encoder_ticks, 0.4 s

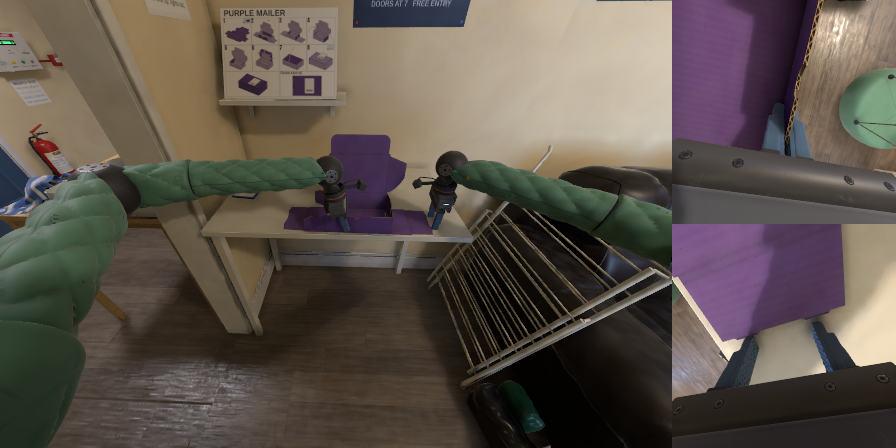R joints 80 52 -82 99 -97 90 -39, 809 -316 13, 2 0 -100, 100 -9 2, 63. L joints 88 34 -93 106 92 -71 -20, 738 -3 25, 0 -27 -96, -100 1 0, 3. Torso joints 531. Base. Camera 148 2 503, 78 4 -62, 5 -100 0
2957,2643,1116,3175,940,3076,1607,63,3051,2439,990,3252,3097,1237,1824,3,531,0,0,2048

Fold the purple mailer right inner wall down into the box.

2962,2617,1117,3129,1001,3128,1582,64,3045,2438,987,3251,3094,1242,1825,0,531,0,0,2048
